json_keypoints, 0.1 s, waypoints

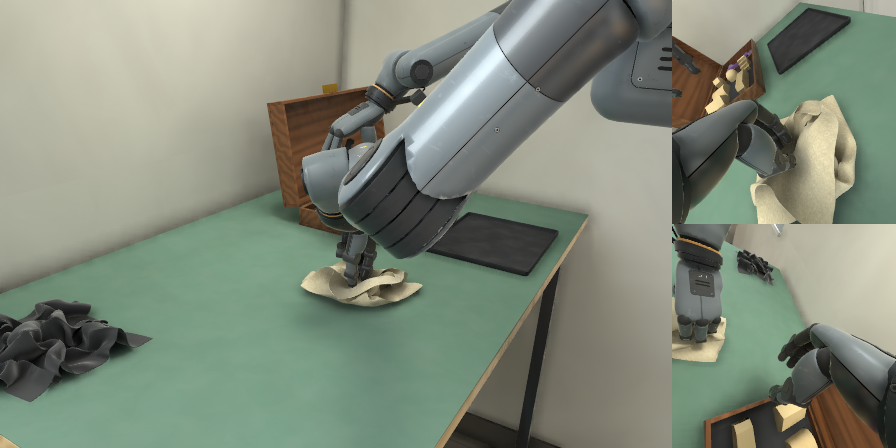R 585 -218 933, 0 0 -100, 67 74 0, 40, tips 17 19 124, 26 75 125, 6 75 125, -13 40 67. L 472 -57 799, -1 4 -100, -12 99 4, 16, tips 17 -30 124, 25 -63 125, 6 -62 125, -13 -40 66. Base. Camera 42 745 1224, 48 -81 -34, -85 -52 4
{"right": {"points": [585.0, -217.7, 1053.3, 564.6, -240.4, 933.5, 604.8, -196.0, 933.2], "thumb": [16.5, 18.8, 123.9], "index": [26.1, 75.5, 124.9], "middle": [5.6, 75.0, 125.2], "ring": [-13.1, 40.5, 66.7]}, "left": {"points": [473.0, -62.4, 918.9, 469.7, -39.7, 799.8, 474.0, -75.2, 798.2], "thumb": [17.0, -30.4, 123.6], "index": [25.0, -63.4, 124.6], "middle": [5.6, -61.9, 124.7], "ring": [-13.1, -40.5, 66.5]}, "base": [0.0, 0.0, 0.000]}

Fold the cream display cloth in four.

{"right": {"points": [584.3, -216.6, 1053.7, 563.9, -239.4, 933.9, 604.1, -195.1, 933.6], "thumb": [16.5, 18.9, 123.9], "index": [26.3, 75.5, 124.9], "middle": [5.6, 74.7, 124.3], "ring": [-13.2, 40.6, 66.2]}, "left": {"points": [471.6, -57.9, 917.0, 469.4, -43.0, 797.5, 471.8, -62.9, 796.7], "thumb": [17.1, -38.0, 123.6], "index": [24.1, -53.9, 124.8], "middle": [5.6, -51.9, 124.8], "ring": [-13.3, -40.2, 66.5]}}
